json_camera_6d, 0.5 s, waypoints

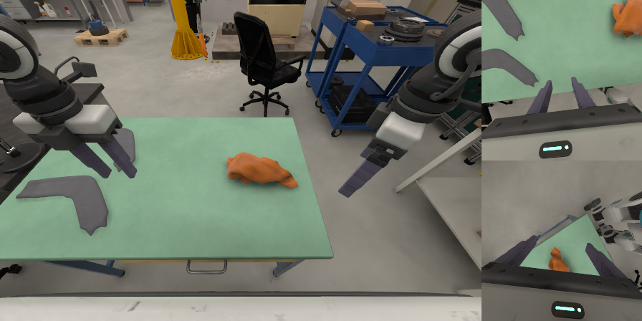R 273 25 410, 0 62 78, -67 58 -47, 128. L -286 25 409, 0 62 78, 100 0 0, 50. Base. Head 0 52. Camera 704, 0 -62 -78
{"right": {"position": [0.273, 0.025, 0.410], "rotation": [0.745, 0.524, -0.412, -0.667, 0.581, -0.466], "gripper": 0.128}, "left": {"position": [-0.286, 0.025, 0.409], "rotation": [-0.002, -0.784, 0.620, 1.000, -0.001, 0.003], "gripper": 0.050}, "base": [0.000, 0.000, 0.000], "head": [-0.001, 0.900]}

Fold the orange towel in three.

{"right": {"position": [0.248, 0.031, 0.469], "rotation": [0.381, 0.741, -0.553, -0.922, 0.256, -0.291], "gripper": 0.088}, "left": {"position": [-0.286, 0.025, 0.409], "rotation": [-0.002, -0.784, 0.620, 1.000, -0.001, 0.003], "gripper": 0.050}, "base": [0.000, 0.000, 0.000], "head": [-0.003, 0.899]}
